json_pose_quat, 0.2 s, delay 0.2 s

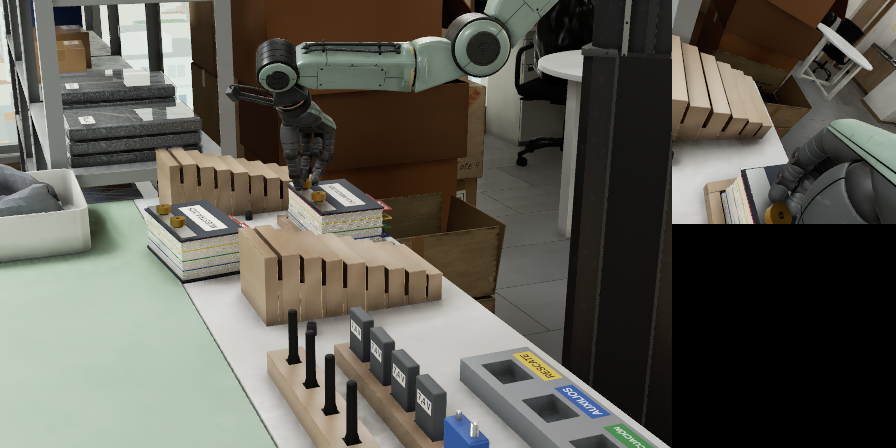R 300 -538 112, 0 0 -100, -100 -5 0, 21, tips 19 36 148, 30 77 150, 7 76 149, -13 52 68. Base. Camera 1785 358 583, -83 -46 -31, -48 87 -1
{"arm": {"position": [0.300, -0.538, 0.112], "rotation": [0.001, 0.723, -0.691, -0.001], "gripper": 0.021, "thumb": [0.019, 0.036, 0.148], "index": [0.030, 0.077, 0.150], "middle": [0.007, 0.076, 0.149], "ring": [-0.013, 0.052, 0.068]}, "base": [0.000, 0.000, 0.000]}

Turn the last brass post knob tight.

{"arm": {"position": [0.300, -0.537, 0.111], "rotation": [-0.001, 0.889, -0.459, -0.002], "gripper": 0.028, "thumb": [0.019, 0.033, 0.148], "index": [0.031, 0.080, 0.150], "middle": [0.007, 0.079, 0.149], "ring": [-0.013, 0.050, 0.073]}}
